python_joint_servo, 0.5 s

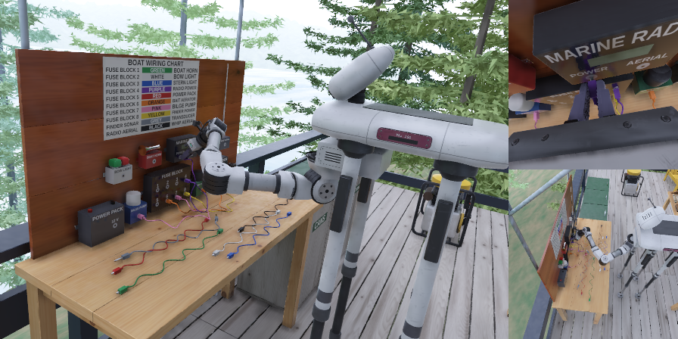R joints -45 90 74 104 124 81 -57, 879 -54 249, 70 -1 -71, -2 -100 -1, 13. Torso joints 620. Base. Camera -141 1242 732, 44 -85 -30, -87 -49 11
arm.servo_j([-0.785, 1.574, 1.299, 1.822, 2.159, 1.409, -0.993])
arm.gripper.move(0.013)
torso.move(0.620)
base.move(0.000, 0.000, 0.000)

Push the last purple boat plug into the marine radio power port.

arm.servo_j([-0.769, 1.572, 1.304, 1.787, 2.165, 1.392, -0.978])
arm.gripper.move(0.000)
